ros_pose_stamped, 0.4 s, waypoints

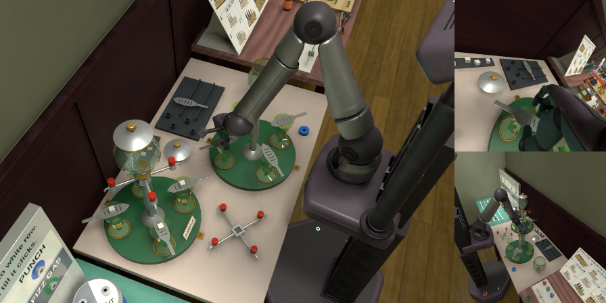R 476 8 159, 0 0 -100, 71 -70 0, 25, tips 16 19 107, 16 75 108, 6 43 74, -10 41 66, -22 39 59. Base. Camera 70 818 1335, 25 -53 -81, -89 -45 2
pose: {position: {x: 0.4756, y: 0.0083, z: 0.1586}, orientation: {x: 0.922, y: 0.387, z: -0.001, w: 0.000}}
gripper: {position: 0.0253}
thumb: {thumb_x: 0.0160, thumb_y: 0.0187, thumb_z: 0.1065}
index: {index_x: 0.0163, index_y: 0.0747, index_z: 0.1077}
middle: {middle_x: 0.0063, middle_y: 0.0433, middle_z: 0.0737}
ring: {ring_x: -0.0098, ring_y: 0.0406, ring_z: 0.0659}
little: {little_x: -0.0216, little_y: 0.0391, little_z: 0.0592}
base: {forward: 0.0000, left: 0.0000, turn_left: 0.000}

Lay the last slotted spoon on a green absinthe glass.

pose: {position: {x: 0.5943, y: -0.0822, z: 0.1261}, orientation: {x: 0.955, y: 0.295, z: -0.002, w: -0.001}}
gripper: {position: 0.0254}
thumb: {thumb_x: 0.0164, thumb_y: 0.0183, thumb_z: 0.1064}
index: {index_x: 0.0162, index_y: 0.0748, index_z: 0.1076}
middle: {middle_x: 0.0063, middle_y: 0.0433, middle_z: 0.0738}
ring: {ring_x: -0.0098, ring_y: 0.0407, ring_z: 0.0663}
little: {little_x: -0.0214, little_y: 0.0391, little_z: 0.0593}
base: {forward: 0.0001, left: 0.0000, turn_left: 0.000}
